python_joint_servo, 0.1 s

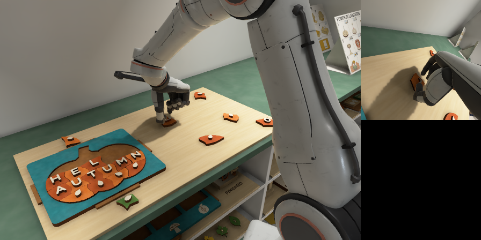R joints 26 22 104 -65 50 80, 573 -370 835, 0 -5 -100, 13 -99 5, 17, tips 24 40 155, 24 94 157, 9 62 106, -14 57 94, -30 56 85. Torso joints 397. Base. Camera 110 336 1313, 43 -75 -50, -87 -49 -3
arm.servo_j([0.451, 0.389, 1.811, -1.136, 0.867, 1.392])
arm.gripper.move(0.017)
arm.move_thumb(0.024, 0.040, 0.155)
arm.move_index(0.024, 0.094, 0.157)
arm.move_middle(0.009, 0.062, 0.106)
arm.move_ring(-0.014, 0.057, 0.094)
arm.move_little(-0.030, 0.056, 0.085)
torso.move(0.397)
base.move(0.000, 0.000, 0.000)

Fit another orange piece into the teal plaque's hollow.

arm.servo_j([0.455, 0.390, 1.816, -1.130, 0.853, 1.398])
arm.move_middle(0.008, 0.062, 0.105)
